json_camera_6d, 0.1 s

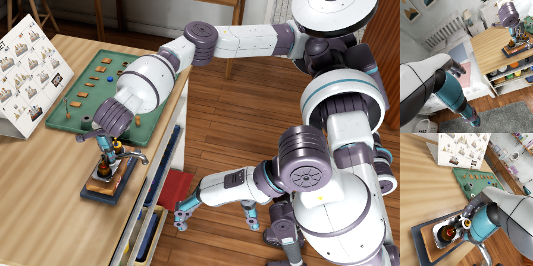R -291 59 1326, 3 74 67, -42 -60 68, 33, tips 21 31 153, 34 84 154, 9 85 154. L 38 176 837, -7 72 69, 100 9 0, 119, tips 21 14 152, 30 -130 154, 6 -130 154. Camera 1927, 6 -73 -68
{"right": {"position": [-0.291, 0.059, 1.326], "rotation": [-0.908, 0.302, -0.291, -0.419, -0.604, 0.678], "gripper": 0.033, "thumb": [0.021, 0.031, 0.153], "index": [0.034, 0.084, 0.154], "middle": [0.009, 0.085, 0.154]}, "left": {"position": [0.038, 0.176, 0.837], "rotation": [0.059, -0.684, 0.727, 0.996, 0.091, 0.005], "gripper": 0.119, "thumb": [0.021, 0.014, 0.152], "index": [0.030, -0.130, 0.154], "middle": [0.006, -0.130, 0.154]}}

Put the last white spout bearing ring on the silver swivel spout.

{"right": {"position": [-0.290, 0.045, 1.313], "rotation": [-0.907, 0.302, -0.292, -0.419, -0.604, 0.678], "gripper": 0.034, "thumb": [0.021, 0.031, 0.153], "index": [0.033, 0.085, 0.154], "middle": [0.009, 0.085, 0.154]}, "left": {"position": [0.039, 0.176, 0.837], "rotation": [0.061, -0.684, 0.727, 0.996, 0.092, 0.004], "gripper": 0.119, "thumb": [0.021, 0.014, 0.152], "index": [0.030, -0.130, 0.154], "middle": [0.006, -0.130, 0.154]}}
